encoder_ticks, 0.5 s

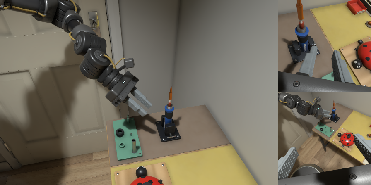R joints 105 32 -62 138 -65 2 -49, 396 -16 500, 24 73 -64, 96 -26 6, 110. L joints 25 62 -50 116 -15 -44 -101, 553 359 139, 78 -10 -61, -13 -99 0, 30. Torso joints 813. Camera 682 -83 586, -24 73 -64, 96 29 -3
3246,2414,1343,3615,1306,2072,1496,110,2327,2757,1479,3372,1878,1542,904,30,813

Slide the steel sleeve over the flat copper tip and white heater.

3246,2414,1343,3614,1306,2073,1495,110,2215,2665,1406,3361,2138,1539,659,33,812
